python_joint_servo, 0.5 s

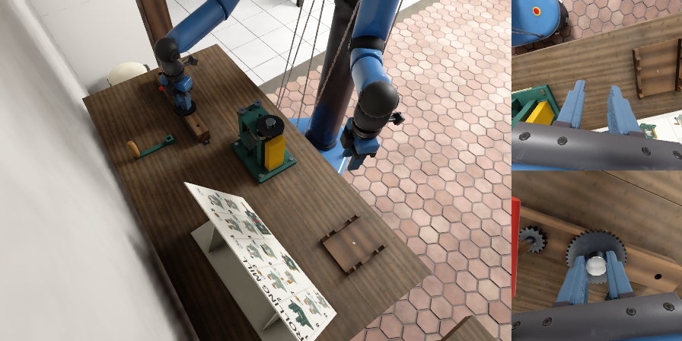R joints -14 29 51 0 -81 -16, 584 -92 69, 0 0 -100, -50 87 0, 27. L joints 45 3 112 0 -114 -70, 334 470 191, 0 0 -100, 42 91 0, 33. Torso joints 833. Base. Camera 796 718 880, -28 -45 -85, -83 55 -1
right.servo_j([-0.239, 0.514, 0.898, 0.004, -1.412, -0.282])
right.gripper.move(0.027)
left.servo_j([0.788, 0.048, 1.949, 0.003, -1.995, -1.224])
left.gripper.move(0.033)
torso.move(0.833)
base.move(0.000, 0.000, 0.000)

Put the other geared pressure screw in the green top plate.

right.servo_j([-0.241, 0.480, 1.080, 0.002, -1.561, -0.284])
right.gripper.move(0.000)
left.servo_j([0.789, 0.046, 1.952, 0.004, -1.995, -1.225])
left.gripper.move(0.032)
